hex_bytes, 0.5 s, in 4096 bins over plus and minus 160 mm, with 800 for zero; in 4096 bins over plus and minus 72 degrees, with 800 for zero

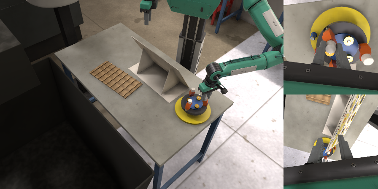R 28 668 1069, 0 100 1, 30 -1 95, 32. L 361 1023 843, 0 100 1, -91 0 -41, 22. Base. Camera 2023, 0 76 65, 100 1 0

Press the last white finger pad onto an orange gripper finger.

800800800800800800B647F8801822800800800AA2800800800
